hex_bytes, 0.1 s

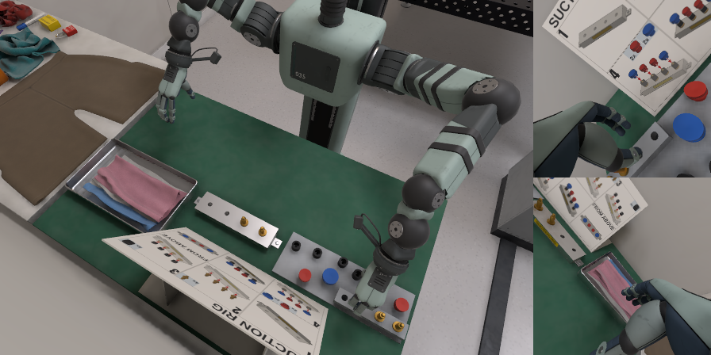R -236 626 608, 1 100 1, -50 1 -87, 81, tips 12 -11 103, 18 88 105, 4 90 105, -11 90 102. L 195 718 142, -1 100 0, 49 0 87, 28, tips 13 -19 104, 20 -60 106, 5 -59 105, -8 -34 55. Base. Camera 802, -1 85 52, 100 1 0

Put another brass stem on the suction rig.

8008008008008008000008008008008008008008008008008008008007277F0832800800800A81800800800800800800800800800800800800800800800
